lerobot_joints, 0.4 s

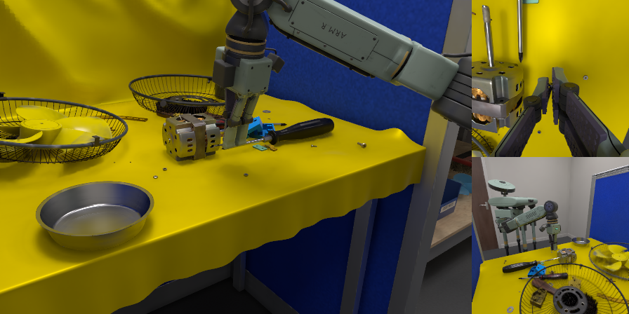R joints -45 102 -69 47 -102 106 134, 496 633 59, 11 11 -99, -67 -72 -16, 4. Torso joints 412. Camera -207 534 307, 92 12 -38, 14 -99 3
{"j1.pos": -45.0, "j2.pos": 101.6, "j3.pos": -69.3, "j4.pos": 46.8, "j5.pos": -102.5, "j6.pos": 106.5, "j7.pos": 133.6, "grip.pos": 3, "t1.pos": 411.5}

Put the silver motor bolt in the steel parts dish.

{"j1.pos": -51.0, "j2.pos": 103.2, "j3.pos": -69.3, "j4.pos": 46.8, "j5.pos": -101.0, "j6.pos": 105.0, "j7.pos": 125.7, "grip.pos": 0, "t1.pos": 411.5}
